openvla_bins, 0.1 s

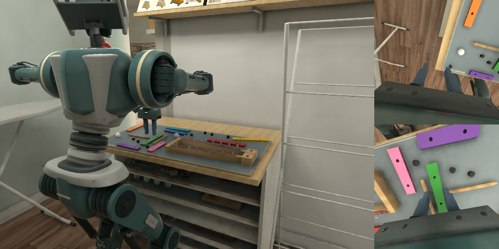R -183 39 1280, 2 96 28, -88 -11 45, 35. L -475 -78 1339, 2 95 30, 89 12 -45, 40. Base. Camera 460, -2 -96 -29

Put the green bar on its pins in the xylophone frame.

128 130 129 128 128 128 81 128 128 128 128 128 128 93 128 128 128
